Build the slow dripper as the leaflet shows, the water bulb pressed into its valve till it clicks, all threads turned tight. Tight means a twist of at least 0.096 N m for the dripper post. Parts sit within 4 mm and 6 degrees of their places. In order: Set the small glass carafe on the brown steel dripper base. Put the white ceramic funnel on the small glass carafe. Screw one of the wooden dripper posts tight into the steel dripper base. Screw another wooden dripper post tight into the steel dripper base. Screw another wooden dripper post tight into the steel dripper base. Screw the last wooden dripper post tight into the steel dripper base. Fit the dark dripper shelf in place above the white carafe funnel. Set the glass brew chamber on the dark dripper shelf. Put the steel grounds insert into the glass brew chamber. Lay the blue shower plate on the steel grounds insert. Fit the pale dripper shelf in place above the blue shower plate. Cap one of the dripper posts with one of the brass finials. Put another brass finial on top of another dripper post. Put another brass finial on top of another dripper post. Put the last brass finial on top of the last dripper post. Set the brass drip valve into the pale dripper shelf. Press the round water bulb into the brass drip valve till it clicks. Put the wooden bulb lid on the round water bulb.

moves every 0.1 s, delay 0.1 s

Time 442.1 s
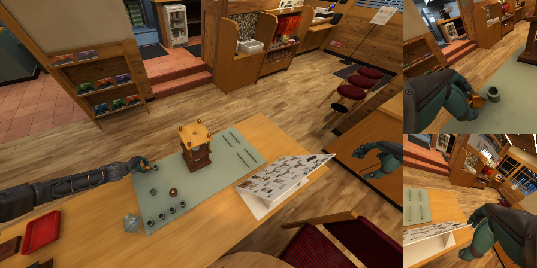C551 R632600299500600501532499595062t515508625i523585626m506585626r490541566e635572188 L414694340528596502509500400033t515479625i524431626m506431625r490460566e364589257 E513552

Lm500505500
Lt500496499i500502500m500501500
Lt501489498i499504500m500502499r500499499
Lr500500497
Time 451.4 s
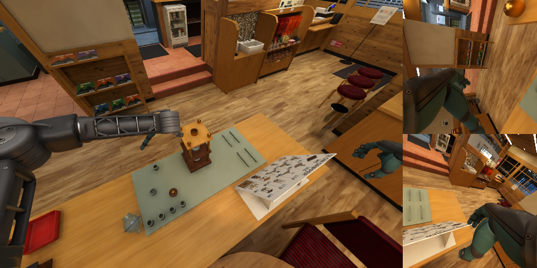C552 R633601297500600501532499595062t515508625i523585626m506585626r490541566e637572186 L431624339434568467544499410096t515511623i524395624m506395625r490460566e400561287 E513552

L465540481498474500500e495512499
L466539480498473501500
L469537477498473501500
L473535473498472500500
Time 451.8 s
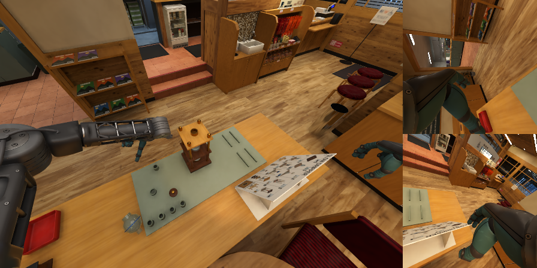C551 R632600299500600501532499595062t515508625i523585626m506585626r490541566e635572188 L415640332452566443575498434096t515511623i524395624m506395625r490460566e396566289 E513552

L478531469498472500500e489515494
L483527466499472500500e489510494
L489524463499472500500e487508492
L494521459498471500500
